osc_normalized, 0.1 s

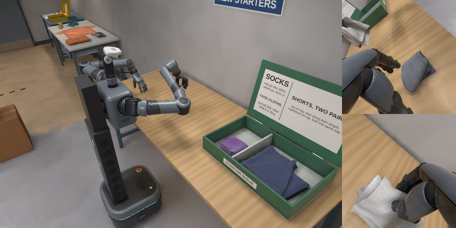R 543 -19 224, -15 0 -99, 99 5 -15, 6, tips 19 41 121, 25 63 125, 6 64 125, -14 58 121. L 346 329 129, 0 0 -100, -20 98 0, 96, tips 17 13 122, 29 -105 124, 6 -107 125, -18 -107 121. Base. Camera -310 -1376 1076, 40 72 -56, 85 -52 -6

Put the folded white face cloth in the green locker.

[0.004, -0.078, 0.025, 0.000, 0.000, 0.000, 1.00, 0.000, 0.000, 0.000, 0.000, 0.000, 0.000, 0.000, 0.000, 0.000, 0.000, 0.000, 0.000, 0.000, 0.000, 0.000, 0.000, 0.000, 0.000, -1.00, 0.000, 0.000, 0.000, 0.000, 0.000, 0.000, 0.000, 0.000, 0.000, 0.000, 0.000, 0.000, 0.000, 0.000, 0.000]
